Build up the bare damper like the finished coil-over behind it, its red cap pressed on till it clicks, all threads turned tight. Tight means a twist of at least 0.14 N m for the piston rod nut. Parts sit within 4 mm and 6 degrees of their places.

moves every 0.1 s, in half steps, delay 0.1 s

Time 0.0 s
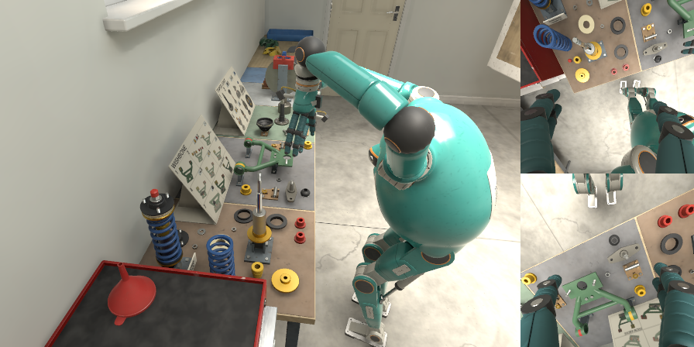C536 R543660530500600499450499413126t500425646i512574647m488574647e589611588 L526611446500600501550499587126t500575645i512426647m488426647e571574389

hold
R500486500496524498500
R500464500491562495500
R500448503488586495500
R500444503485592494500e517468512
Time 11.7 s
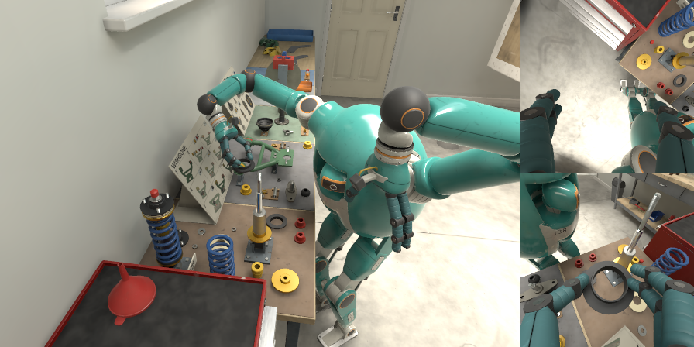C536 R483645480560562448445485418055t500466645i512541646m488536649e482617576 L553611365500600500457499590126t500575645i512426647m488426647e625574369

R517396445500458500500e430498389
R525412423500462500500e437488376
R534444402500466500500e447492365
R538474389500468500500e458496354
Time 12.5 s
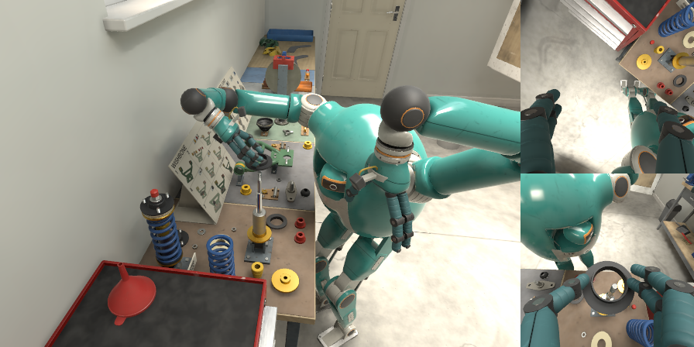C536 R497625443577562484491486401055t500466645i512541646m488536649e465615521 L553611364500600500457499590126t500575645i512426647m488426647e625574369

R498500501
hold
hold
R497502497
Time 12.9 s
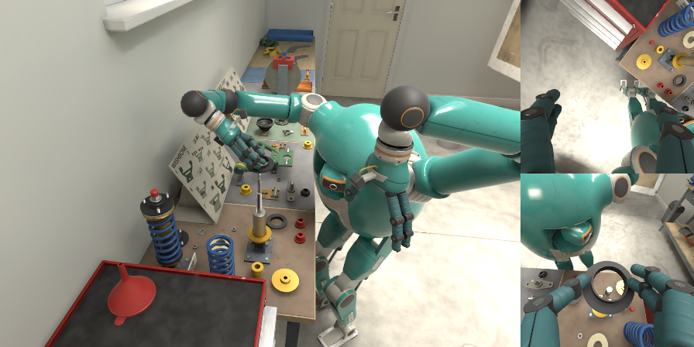C536 R497625443577562484491485402055t500466645i512541646m488536649e465615521 L553611365500600500457499590126t500575645i512426647m488426647e625574369

R496508495
R496530498
R497552500
R500576500
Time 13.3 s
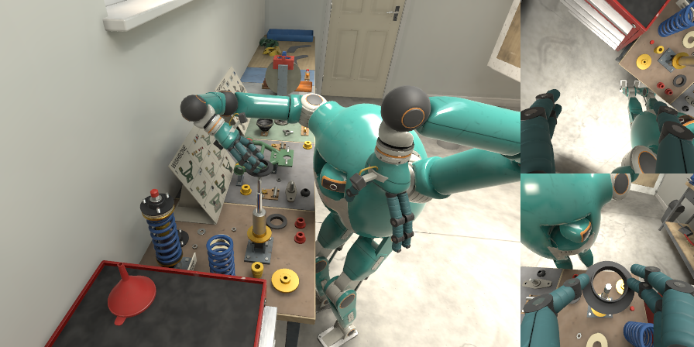C536 R496631443577562483491485402055t500466645i512541646m488536649e465619522 L553611365499600500457499590126t500575645i512426647m488426647e625574369

R500594500e496546514
R500606500e497550515
R500610500e500554513
R500612500e502556509
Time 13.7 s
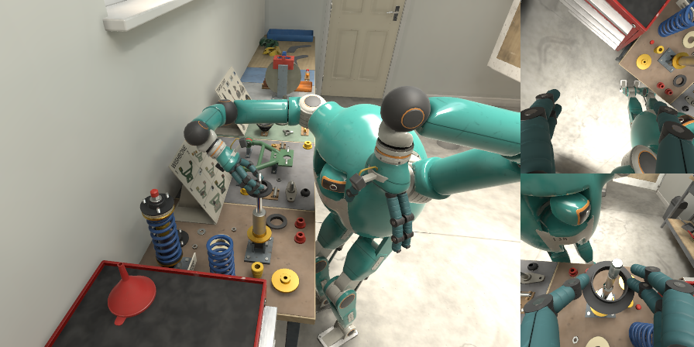C536 R496653443577562483491485402055t500466645i512541646m488536649e464630525 L553611365499600501457499590126t500575645i512426647m488426647e625574369

R500606500e504552507
R500586500e504542505
R500564500500500500500e504530502
R499568498e506532501
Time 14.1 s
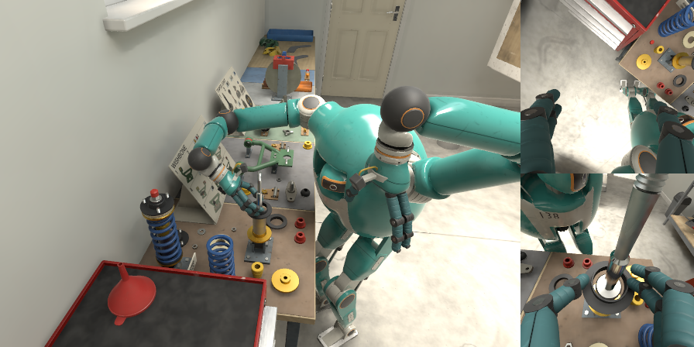C536 R496672443577562483491485402055t500466645i512541646m488536649e465639526 L553611365499600500457499590126t500575645i512426647m488426647e625574369

R500582500e507540499
R500588500e509542498
R500584500e509540495
R500560500
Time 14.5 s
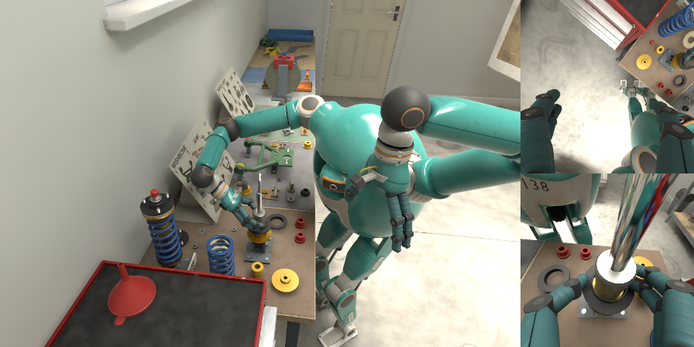C536 R496690443577562483491485402055t500466645i512541646m488536649e467648525 L553611365499600500457499590126t500575645i512426647m488426647e625574369

R500534500
R500514500
R500506500
hold
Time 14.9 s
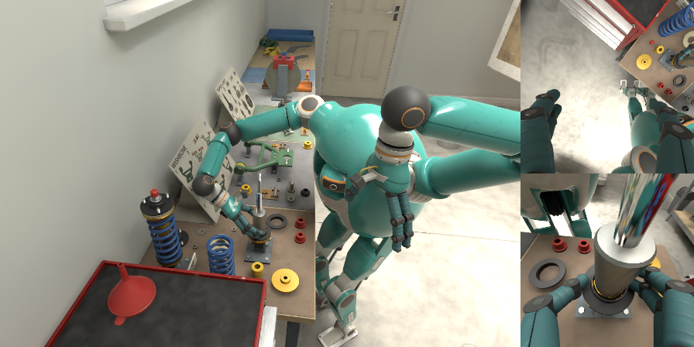C536 R496694443577562483491484402056t500466645i512541646m488536649e468651525 L553611365499600500457499590126t500575645i512426647m488426647e625574369

hold
R500502500t500499500m500489499
Rt500501500m500500501
Rt500499500i500502500m500502500
Rt500498500i500503500m500504500
Rt500496500i500505500m500505500
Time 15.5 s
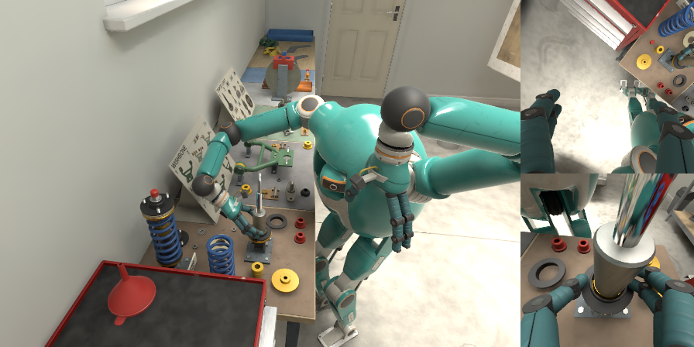C536 R496694442577562483490484402058t500464645i512541646m488537649e468651525 L553611365500600501457499590126t500575645i512426647m488426647e625574369

R496498501t500491500i500508500m500512499
R473488504t500491500i500505500m500512498
R444476507i500501500m500507497
R414462508i500497500m500500498
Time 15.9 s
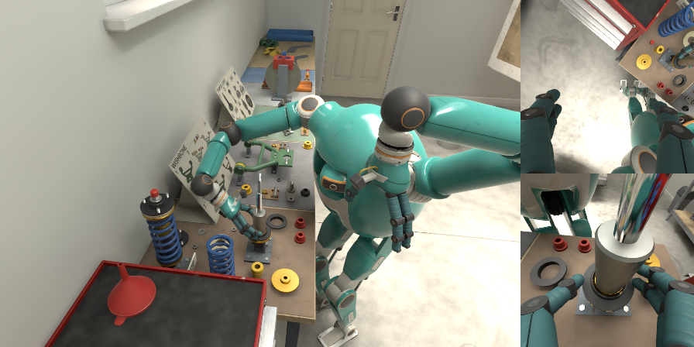C536 R492693443577562483490485402075t500456645i512548646m488548648e467649524 L553611365499600501457499590126t500575645i512426647m488426647e625574369

R401456509m500497499
R434470508t500500501i500498500
R478490502
hold
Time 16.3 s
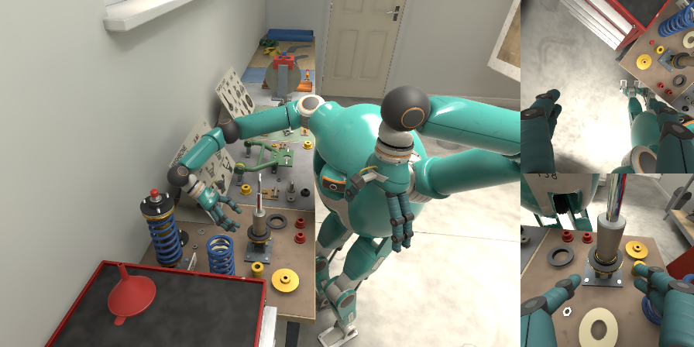C536 R476686445577562483490485402074t500454645i512545646m488546646e467645520 L553611364500600500457499590126t500575645i512426647m488426647e625574369

R500500500
R502496496498496501500t500502500i500496500m500495500 L495502497500500503500
R508474472490476513500t500503500i500495500e498472460 L466512481496506514500
R518450444482452528500t500504500e504450422 L435522465489512524500
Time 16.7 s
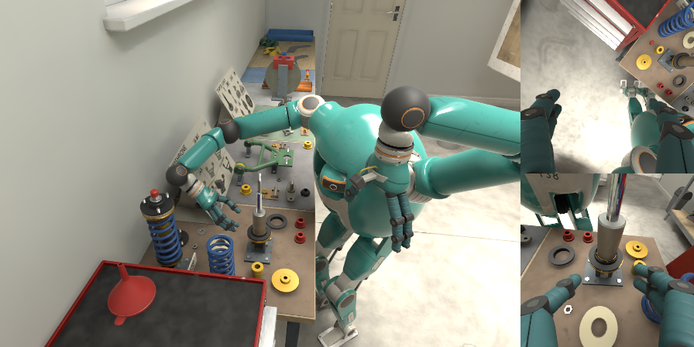C536 R476685444577563485494484402071t500455646i512544646m488543646e467643517 L552611364497600500458499591126t500575645i512426647m488426647e624575368

R523438430477442535500t500504500i500497500m500497500e509440407 L423528457488514530500
R523438430475440536500t500513498i500490499m500490499 L421530456488514533500
R524440434475442536500t500504499i500497500m500496500 L419530458488514533500
R524438434477442535500t500498500i500502500m500502500 L424526461488514530500
